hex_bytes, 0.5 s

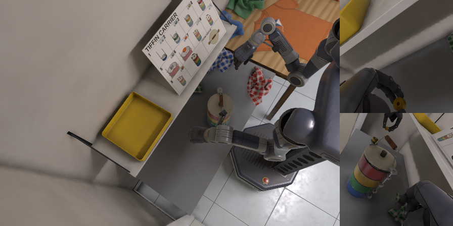R 219 1201 685, -8 100 -5, -83 -9 -56, 24, tips 15 20 124, 15 74 125, 6 44 75, -10 40 66, -21 39 60. L -14 1211 315, 0 100 0, 95 0 -32, 15, tips 15 -33 124, 24 -63 125, 7 -62 125, -10 -43 56, -22 -41 51. Base. Camera 1484, -12 93 34, 99 13 0

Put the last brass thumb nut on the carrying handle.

7FA8345DD800800800C038008008008008008008008008008008008008008008008018005DA800800800FF77FC84C8267FF7E380F7FB7E2811800800800800800800800800800
